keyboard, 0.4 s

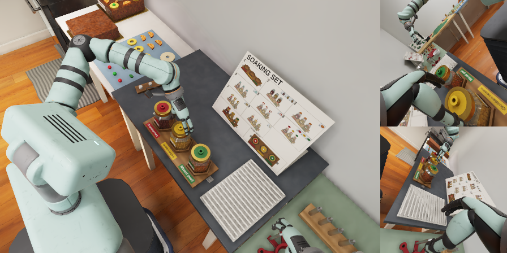R 256 692 78, 0 100 0, -9 0 100, 67, tips 13 0 104, 20 79 106, 6 79 106. L -17 743 484, 0 100 0, -61 0 79, 77, tips 13 6 104, 19 -84 106, 5 -84 105. Base. Camera 1745, 2 84 54, 100 -2 0

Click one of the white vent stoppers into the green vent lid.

L> x14 thumb -1 4 -1 index -5 -4 -2 middle -1 45 -27
